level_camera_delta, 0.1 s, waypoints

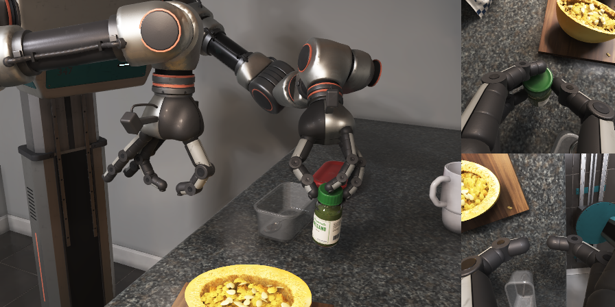R -85 290 672, -4 100 -8, -88 1 48, 19, tips 0 -19 129, 23 103 129, 0 18 131, -23 100 131. L 157 299 711, -3 75 -66, -99 8 13, 33, tips 0 25 144, 23 0 144, 0 -26 147, -23 -20 146. Base. Camera 1365, 0 32 95, 100 -1 0

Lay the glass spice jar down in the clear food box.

R500500500500500500501t500500500i500499500m500500500r500502498 L490480530524513494486t500488496i500500499m500511497r500508497 B500500500
